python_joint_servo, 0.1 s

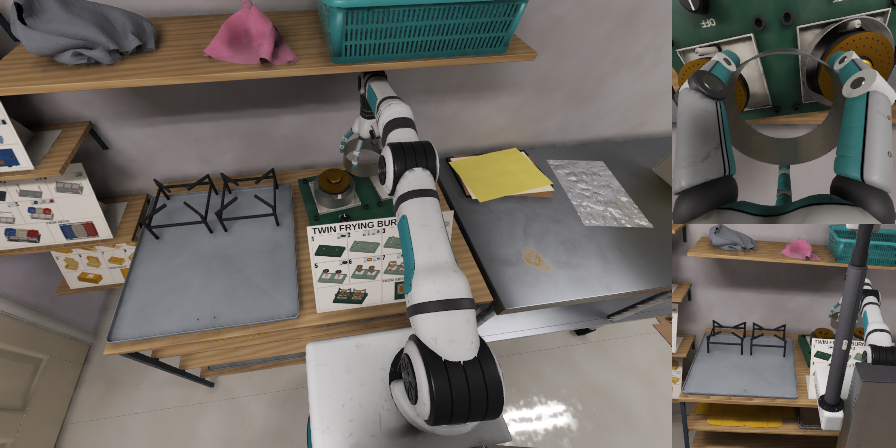R joints 3 69 32 0 79 -39, 810 -41 224, 0 0 -100, 81 58 0, 151, tips 0 -84 148, 79 -26 147, 49 67 147, -48 68 147, -79 -25 147. Torso joints 839. Base. Camera 18 177 896, 59 -8 -81, -14 -99 0
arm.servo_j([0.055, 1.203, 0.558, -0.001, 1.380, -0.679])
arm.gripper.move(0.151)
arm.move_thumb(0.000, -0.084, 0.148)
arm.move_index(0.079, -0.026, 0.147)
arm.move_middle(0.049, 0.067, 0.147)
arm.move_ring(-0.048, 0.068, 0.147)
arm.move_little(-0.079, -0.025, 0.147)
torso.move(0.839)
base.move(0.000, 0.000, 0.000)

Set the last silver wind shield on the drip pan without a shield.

arm.servo_j([0.053, 1.204, 0.554, -0.002, 1.384, -0.684])
arm.gripper.move(0.136)
arm.move_thumb(0.000, -0.073, 0.150)
arm.move_index(0.060, -0.019, 0.150)
arm.move_middle(0.037, 0.051, 0.151)
arm.move_ring(-0.039, 0.055, 0.150)
arm.move_little(-0.061, -0.018, 0.150)
base.move(-0.001, -0.054, -0.001)
